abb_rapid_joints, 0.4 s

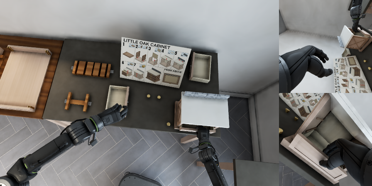R joints 34 31 -53 78 8 -32 44, 631 -157 956, 33 5 -94, 92 23 33, 11, tips 12 24 105, 20 48 105, 5 48 105, -8 36 47, -18 35 43. L joints 90 85 -83 123 86 -27 -33, 523 269 1308, 70 -1 -71, -35 87 -35, 28, tips 13 -19 105, 20 -60 106, 5 -59 105, -8 -34 55, -18 -33 50. Torso joints 913. Base. Camera 360 130 2087, 32 10 -94, 32 -95 1
T_ROB_R: MoveAbsJ [34.3,30.9,-53.5,78.2,8.3,-32.4,43.9], vmax, fine, tool0;
T_ROB_R: g_MoveTo 11.2;
T_ROB_R: Set_thumb [12.0,24.3,104.5];
T_ROB_R: Set_index [20.1,47.8,105.5];
T_ROB_R: Set_middle [5.2,48.4,105.1];
T_ROB_R: Set_ring [-8.2,36.4,47.0];
T_ROB_R: Set_little [-18.4,35.2,42.6];
T_ROB_L: MoveAbsJ [89.7,85.5,-82.7,123.1,86.5,-26.8,-32.9], vmax, fine, tool0;
T_ROB_L: g_MoveTo 27.6;
T_ROB_L: Set_thumb [12.8,-19.2,104.8];
T_ROB_L: Set_index [19.6,-59.6,105.6];
T_ROB_L: Set_middle [5.1,-59.2,105.2];
T_ROB_L: Set_ring [-8.2,-33.9,55.1];
T_ROB_L: Set_little [-17.9,-32.9,49.7];
Set_torso [913.2];
Set_base [0.0,0.0,0.0];

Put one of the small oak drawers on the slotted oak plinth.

T_ROB_R: MoveAbsJ [38.5,27.3,-55.0,70.8,10.2,-30.0,42.2], vmax, fine, tool0;
T_ROB_R: g_MoveTo 0.0;
T_ROB_R: Set_thumb [13.9,38.7,100.3];
T_ROB_R: Set_index [18.9,41.0,102.8];
T_ROB_R: Set_middle [4.7,42.8,101.8];
T_ROB_R: Set_ring [-8.3,36.6,47.0];
T_ROB_R: Set_little [-18.2,35.3,42.5];
T_ROB_L: MoveAbsJ [89.7,85.6,-82.6,123.2,86.6,-26.9,-33.0], vmax, fine, tool0;
T_ROB_L: g_MoveTo 27.0;
T_ROB_L: Set_thumb [12.3,-19.9,104.1];
T_ROB_L: Set_index [20.0,-59.8,105.3];
T_ROB_L: Set_middle [5.1,-59.1,105.2];
T_ROB_L: Set_ring [-8.2,-33.9,54.7];
T_ROB_L: Set_little [-17.8,-32.9,49.6];
Set_base [-0.1,0.1,0.0];
